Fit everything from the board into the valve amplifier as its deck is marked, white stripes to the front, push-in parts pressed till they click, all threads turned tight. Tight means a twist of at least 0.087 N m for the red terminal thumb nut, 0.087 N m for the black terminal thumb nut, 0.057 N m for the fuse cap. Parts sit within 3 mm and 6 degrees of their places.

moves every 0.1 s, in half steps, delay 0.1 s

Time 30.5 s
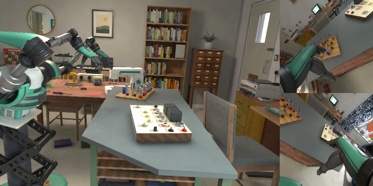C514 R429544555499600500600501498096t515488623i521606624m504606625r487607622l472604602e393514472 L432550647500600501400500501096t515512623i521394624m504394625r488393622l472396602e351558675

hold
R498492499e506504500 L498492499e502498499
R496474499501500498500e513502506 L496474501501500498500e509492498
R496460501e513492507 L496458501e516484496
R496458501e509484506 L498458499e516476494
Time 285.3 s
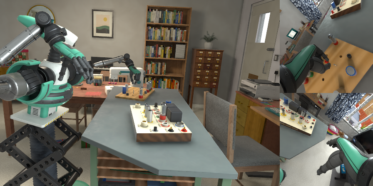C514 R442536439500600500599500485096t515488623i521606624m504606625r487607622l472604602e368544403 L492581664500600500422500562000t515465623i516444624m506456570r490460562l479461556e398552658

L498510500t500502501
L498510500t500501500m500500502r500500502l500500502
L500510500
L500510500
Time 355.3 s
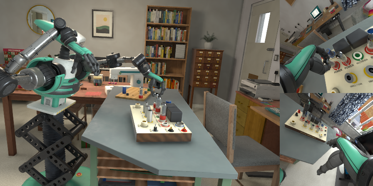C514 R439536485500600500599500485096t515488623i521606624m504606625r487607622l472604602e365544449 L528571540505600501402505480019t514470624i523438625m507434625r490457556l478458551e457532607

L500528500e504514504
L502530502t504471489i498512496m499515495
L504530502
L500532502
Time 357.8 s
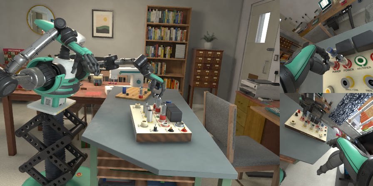C514 R439536485500600500599500485096t515488623i521606624m504606625r487607622l472604602e365544449 L529572539504600502409504459019t511470624i524439625m506433625r490457556l478458551e454535597

hold
L500500502t507479493i498508498m499512496
L500494502t502493498i499503499m500504499
L500494502t500501500i500499500m500499500
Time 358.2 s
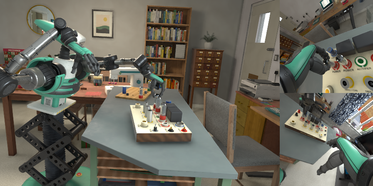C514 R439536485500600500599500485096t515488623i521606624m504606625r487607622l472604602e365544449 L529572539504600502409504458020t512470624i524438625m506433625r490457556l478458551e453535597

L500492502t500501500
L498478502t500501500i500498500m500498500
L498464502t500501500i500498500m500498500
L500456506500502500500t500503500i500496500m500497500
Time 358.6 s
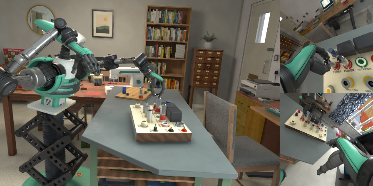C514 R439536485500600500599500485096t515488623i521606624m504606625r487607622l472604602e365544449 L529569540504600502410504458024t512473624i524436625m506431625r490457556l478458551e453534596

L501456516500504502500t501503500i500496500m500499500r500501502l500501501
L501462542500510502500t502505500i500494500m500498500r500502506l501503503
L499472566500516500500t502503500m500499499r500502504l501502506e538470609
L499480592500520500500m500499500r500502506l501501504e536476637
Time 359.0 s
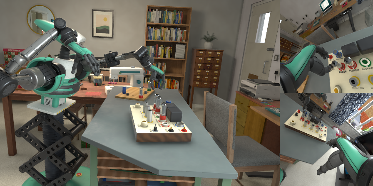C514 R439536484500600500599500485096t515488623i521606624m504606625r487607622l472604602e365544449 L529560545503600502407504462032t513477624i524431625m506428625r490458559l478460553e454530601

L496488606500524502500t501501500r500501505l500500502
L496494610500526502500r500501505l500500502
L498500610500526502500r500500502
L498504610500526502500r500500501
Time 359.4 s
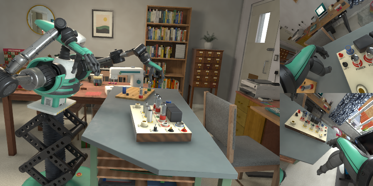C514 R439536485500600500599500485096t515488623i521606624m504606625r487607622l472604602e365544449 L528558567504600501402504479035t514478624i524429625m506428625r490460565l478460557e460527631

L498504610500526502500l500500502e481514615
L498506610502526502500e470512610
L498504610502526502500
L498508610500524502500l501500501
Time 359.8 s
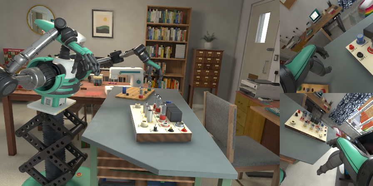C514 R439536485500600500599500485096t515488623i521606624m504606625r487607622l472604602e365544449 L527559591503600501400503499035t514478624i524429625m506428625r490460566l478460559e456530657

L500504610500524502500
R500500500 L498506610500526502500
L498504608500526502500e449516568
L498504610500526502500
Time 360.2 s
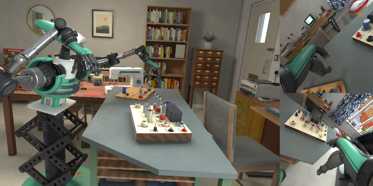C514 R439536485500600500599500485096t515488623i521606624m504606625r487607622l472604602e365544449 L527561615502600501402502517035t514478624i524429625m506428625r490460566l479461560e447536676

L498504610500526500500
L498508610500526500500
L500506608500526502500
L498506608500526502500
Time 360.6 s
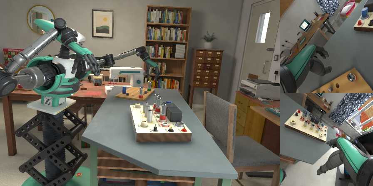C514 R439536485500600500599500485096t515488623i521606624m504606625r487607622l472604602e365544449 L526562638502600500407501536035t514478624i524429625m506428625r490460566l479461560e436540688

L498506608500526500500
L498504610500526500500
L498506610500526500500
L498508608500526500500
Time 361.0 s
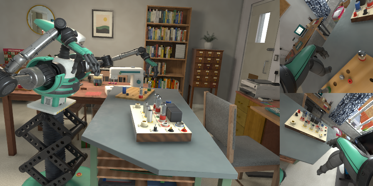C514 R439536485500600500599500485096t515488623i521606624m504606625r487607622l472604602e365544449 L526563662501600500415501553035t514478624i524429625m506428625r490460566l479461560e430543693

L498514608502526500500e506494498
L500516604502526500500
L500520600500524500500
L500528582500520500500
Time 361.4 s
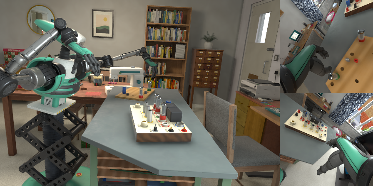C514 R439536485500600500599500485096t515488623i521606624m504606625r487607622l472604602e365544449 L525567685500600499427501568035t514478624i524429625m506428625r490460566l479460560e430543692

L497534564502514500500
L499534536502508500500
L501530514502504500500
L500518504
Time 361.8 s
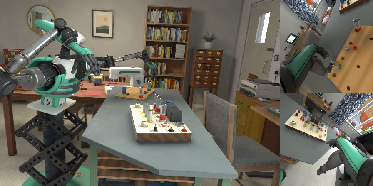C514 R439536485500600500599500485096t515488623i521606624m504606625r487607622l472604602e365544449 L525574696500600499433501575035t514478624i524429625m506428625r490460566l479460560e436543688

hold
hold
L500508500
L500518500
L500528500
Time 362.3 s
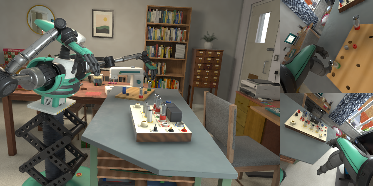C514 R439536485500600500599500485096t515488623i521606624m504606625r487607622l472604602e365544449 L525576696500600500434500575035t514478624i524429625m506428625r490460566l479461560e436544688

L500534500t501498501i500502501m500503500
L500530500t501493501i500507501m500505500
L500520500t500490500i500504500m500505500
L500510500t500494500i500507500m500505500
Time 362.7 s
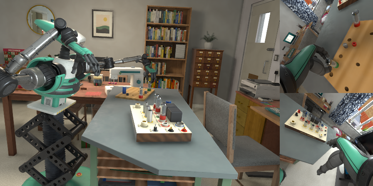C514 R439536485500600500599500485096t515488623i521606624m504606625r487607622l472604602e365544449 L525582696500600500434500575030t515476625i524431626m506430625r490460566l479461560e434547690

L500506500t500500499i500502500m500505500
Lt501494498i499504499m500503499
Lt502481494i498509497m500507497r500500498l500500498
Lt503470489i498513495m499511495r500500497
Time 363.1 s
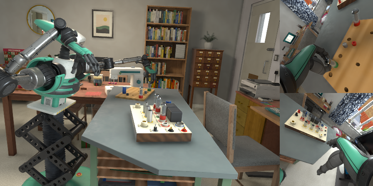C514 R439536484500600500599500485096t515488623i521606624m504606625r487607622l472604602e365544449 L525583696500600500434500575023t515473624i524435626m506435626r490460566l479460560e434547690

Lt504468488i498515495m499512495l501500497
L500502502500494500500m499513494r500500497
L500502500500472500500i498516494r500500497l501500498
L500502500502446502500r500500497l500500498
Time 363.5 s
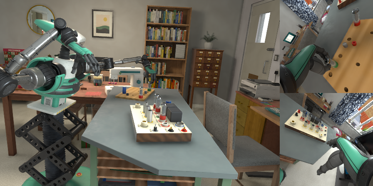C514 R439536485500600500599500485096t515488623i521606624m504606625r487607622l472604602e365544449 L525583696500600500433500574020t515470624i524435625m505435625r490460563l479460557e434547690

L500502500500432500500r500500497l500500498
L500502500500428500500
L500502500500430500500i497515495r500499497l500499498
L500502498500436500500t503477492i498512496m500509496r500499498
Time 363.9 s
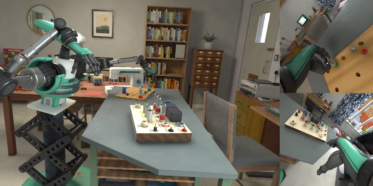C514 R439536485500600500599500485096t515488623i521606624m504606625r487607622l472604602e365544449 L525584696500600501407499537020t515470624i525435625m505436625r490460559l479460554e422548697

L500502500500458498500t501492498i499504499m500503499r500500501l501500500
L500500500t500501500i500499500m500499500l500501501
Lt500501500i500499500m500499500
Lt500501500i500498500m500498500l500500501
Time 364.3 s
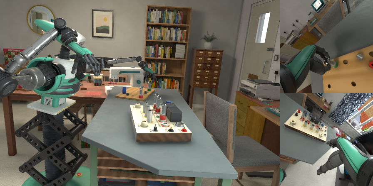C514 R439536484500600500599500485096t515488623i521606624m504606625r487607622l472604602e365544449 L525583696501600501400501507022t515472624i524434625m505434625r490460559l479460554e418548699

Lt500501500i500498500m500498500
L500500500500506502500t500503500i500497500m500497500
L500500500500540502500
L502500500500578500500t500503500i500499500m500499500e535492485
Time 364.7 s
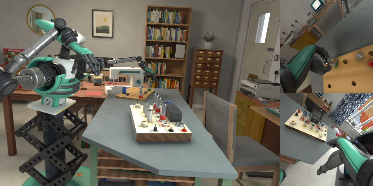C514 R439536485500600500599500485096t515488623i521606624m504606625r487607622l472604602e365544449 L525584696499600501401499512028t514475624i524431625m505431625r490460560l479460554e418548699

L502500500498594498500r500500502l500500502
L504494502498594498500t501499500i499500500m501500500r500500504l500501505
L500500500500570500500t501495500i499505500m501504500r500500506
L500502498500532500500
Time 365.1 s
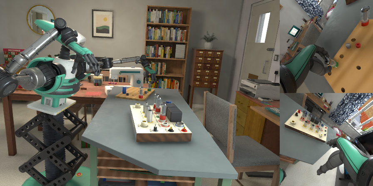C514 R439536485500600500599500485096t515488623i521606624m504606625r487607622l472604602e365544449 L525583696500600500428500570030t515476624i524431625m506431625r490460563l478461558e430547693

Lt500496500i500505500m500504500
Lt500501500i500500499m500504500
Lt501492498i499504499m500502499r500500499
Lt502480494i499509497m500507497r500500497l501499498
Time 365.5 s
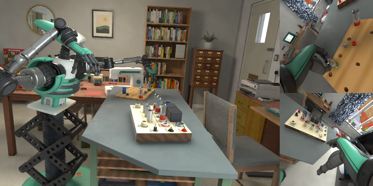C514 R439536485500600500599500485096t515488623i521606624m504606625r487607622l472604602e365544449 L525584696500600500433500575025t515474625i524434625m506435625r490460566l478461559e434547690

Lt503472490i498513496m499510495
Lt502479493i499511497m499508496r500500497l501500497
Lm500509497r500500497l500500498
L500488500t502480494m500509497l500500498
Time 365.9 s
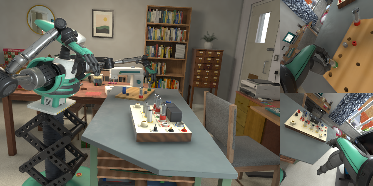C514 R439536485500600500599500485096t515488623i521606624m504606625r487607622l472604602e365544449 L525584696500600500433500575021t515471624i524434625m506435624r491460563l479460557e434547690

L500472498i498512497r500500497l500500498
L501456488500498498500
L500444472500494500500r500500497l500499498
L500438446500490500500
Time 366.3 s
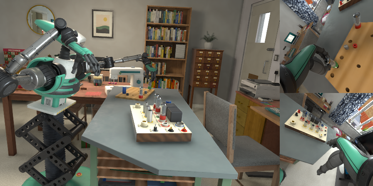C514 R440536485500600500599500485096t515488623i521606624m504606625r487607622l472604602e365544449 L525577695500600500432500574021t515471624i524435625m506435625r491460560l479460554e434545689

L502440422502484500500r499499498l500499498
L505448408500480500500t503478493i498512496l500499498
L506454400500478500500t503475491i498513495m500511495
L506462396500476500500t504472490i497515495m500512495r500499499e500486500
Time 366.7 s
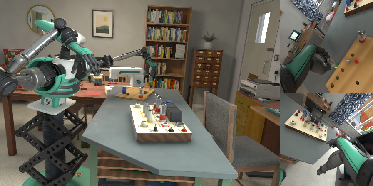C514 R439536485500600500599500485096t515488623i521606624m504606625r487607622l472604602e365544449 L526565678500600501424500565021t515471624i524435625m506435625r490459557l478459552e431543692

L506466394498476500500t504471489i497516495m500513495e506484494
L504468394498476500500r500498499e513486489
L504472394500476500500e523488482
L506472392500476500500e528482476
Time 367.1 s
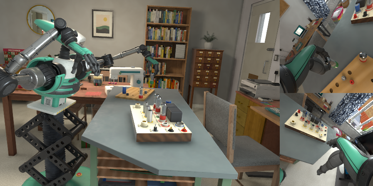C514 R439536485500600500599500485096t515488623i521606624m504606625r487607622l472604602e365544449 L528558655500600501414500550020t515471624i524435625m506436625r490458556l478459551e432540690

L506472392498476500500e534478469
L504470392498476500500e537476463
L504470394500476500500t503475491i498515495m499510496e542474455
L506470394500476500500t503478492i498514495m499509496e544470445
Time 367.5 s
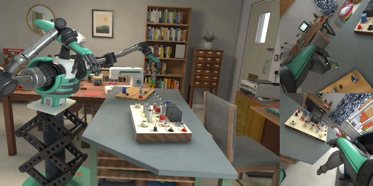C514 R439536485500600500599500485096t515488623i521606624m504606625r487607622l472604602e365544449 L529552632500600500406500534020t515471624i524434626m506436625r490457556l478458551e439536684

L506472392500476500500t502481494i498512496m500508497r500499499e543466437
L506472394500478500500m500507497
L506474396500478500500
L503474404500478500500t503480493
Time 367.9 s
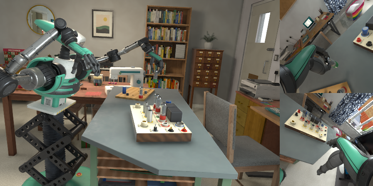C514 R439536485500600500599500485096t515488623i521606624m504606625r487607622l472604602e365544449 L531546609500600500402500518020t515471624i524435625m506436625r490457556l478458551e449529671

L502478418500482500500
L503482438500486500500
L503486456500490500500
L502492476
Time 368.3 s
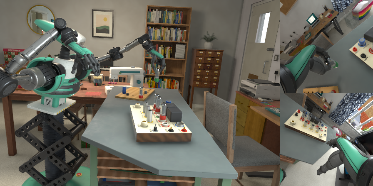C514 R439536484500600500599500485096t515488623i521606624m504606625r487607622l472604602e365544449 L531542593500600501400500505020t515471624i524434625m506436624r490457556l478458551e455524656

L499498490500498498500
hold
L500498502
hold
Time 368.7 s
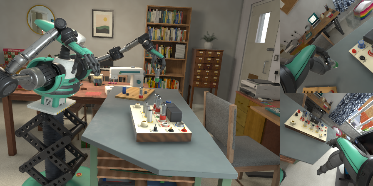C514 R439536485500600500599500485096t515488623i521606624m504606625r487607622l472604602e365544449 L532541591501600501400501504020t515471624i524434625m506436624r490457556l478458551e455523652

hold
B500497500
B502489500
B504479500
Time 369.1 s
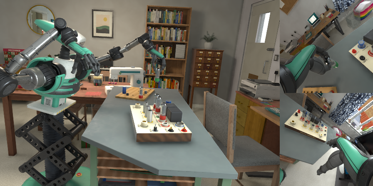C514 R439536484500600500599500485096t515488623i521606624m504606625r487607622l472604602e365544449 L532541590501600500400501504020t515471624i524434625m506436624r490457556l478458551e455523652

B505468500
Lt501480493 B506458500
B508450500
B509444500
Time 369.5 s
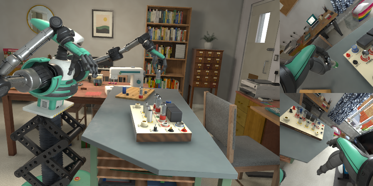C514 R440536469500600500599500485096t515488623i521606624m504606625r487607622l472604602e365544436 L532541575501600500400500504020t515471624i524434625m506436624r490457556l478458551e455523639

B509440500
L500500498 B509438500
B510437500
B510438500
